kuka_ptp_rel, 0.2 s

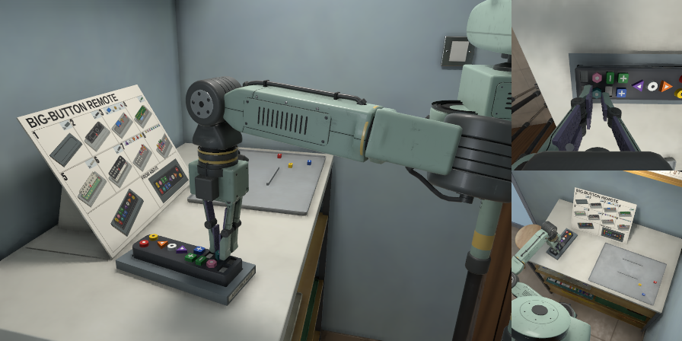R joints -85 106 82 101 -108 -95 -95, 642 262 64, -1 0 -100, 97 -22 -1, 14. Torso joints 597. Camera 444 846 419, 22 -92 -34, -97 -23 0

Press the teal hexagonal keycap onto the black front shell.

PTP_REL {A1 -0.03, A2 -0.30, A3 0.24, A4 0.20, A5 0.33, A6 0.22, A7 -0.09}
GRIP(8.2)
